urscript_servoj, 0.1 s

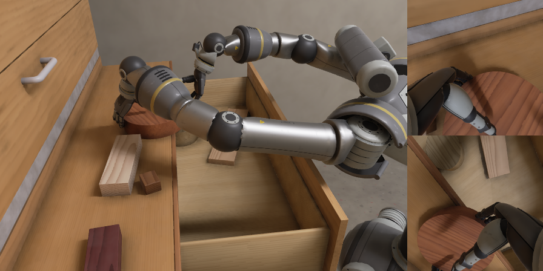R joints 152 -12 -92 47 -74 66 3, 812 251 317, 51 78 -36, -20 -30 -93, 81, tips 13 -11 103, 17 87 105, 3 93 104, -10 90 102, -24 88 86. L joints -32 131 94 52 92 -79 64, 869 388 299, 9 -59 -80, -65 -65 40, 81, tips 13 11 103, 18 -91 104, 4 -91 105, -10 -90 102, -24 -88 86. Torso joints 69. Camera 77 968 796, 56 -64 -53, -77 -64 -5
servoj([2.6467, -0.2056, -1.6035, 0.8182, -1.2937, 1.1541, 0.0512]) # right
rq_move(0) # right
set_thumb([0.013, -0.011, 0.103]) # right
set_index([0.017, 0.087, 0.105]) # right
set_middle([0.003, 0.093, 0.104]) # right
set_ring([-0.010, 0.090, 0.102]) # right
set_little([-0.024, 0.088, 0.086]) # right
servoj([-0.5625, 2.2948, 1.6349, 0.9126, 1.5989, -1.3855, 1.1193]) # left
rq_move(0) # left
set_thumb([0.013, 0.011, 0.103]) # left
set_index([0.018, -0.091, 0.104]) # left
set_middle([0.004, -0.091, 0.105]) # left
set_ring([-0.010, -0.090, 0.102]) # left
set_little([-0.024, -0.088, 0.086]) # left
set_torso([0.069])

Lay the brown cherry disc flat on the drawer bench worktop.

servoj([2.6318, -0.2171, -1.6006, 0.8183, -1.3142, 1.0680, 0.0698]) # right
rq_move(24) # right
set_thumb([0.013, -0.010, 0.104]) # right
set_index([0.017, 0.082, 0.106]) # right
set_middle([0.003, 0.063, 0.107]) # right
set_ring([-0.010, 0.089, 0.103]) # right
servoj([-0.5683, 2.2995, 1.6448, 0.9382, 1.6355, -1.4027, 1.1255]) # left
rq_move(21) # left
set_thumb([0.013, 0.010, 0.103]) # left
set_index([0.017, -0.058, 0.108]) # left
set_middle([0.004, -0.060, 0.104]) # left
set_ring([-0.010, -0.084, 0.103]) # left
